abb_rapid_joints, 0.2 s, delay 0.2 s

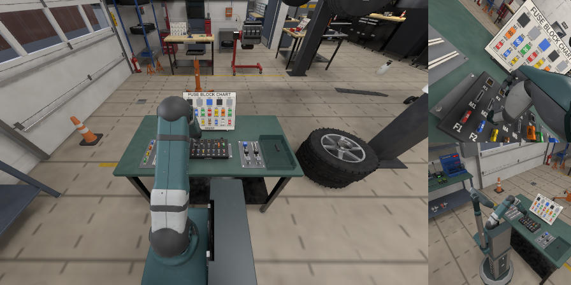R joints 91 43 104 -4 0, 59 -596 88, 0 0 -100, -2 -100 0, 22, tips 17 21 106, 17 73 108, 7 44 74. Torso joints 745. Base. Head -90 47. Camera -61 93 817, 0 -69 -73, -100 0 0
MoveAbsJ [91.5,42.7,104.1,-3.7,-0.2], vmax, fine, tool0;
g_MoveTo 22.0;
Set_thumb [16.6,21.1,106.2];
Set_index [16.6,72.6,107.5];
Set_middle [6.6,43.7,73.8];
Set_torso [745.1];
Set_base [0.0,0.0,0.0];
Set_head [-90.0,46.6];

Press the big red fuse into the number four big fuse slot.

MoveAbsJ [91.6,42.7,104.1,-3.7,-0.2], vmax, fine, tool0;
g_MoveTo 22.3;
Set_thumb [16.6,20.6,106.8];
Set_index [16.3,72.4,107.4];
Set_middle [6.6,43.1,73.4];
Set_base [120.5,0.0,0.0];
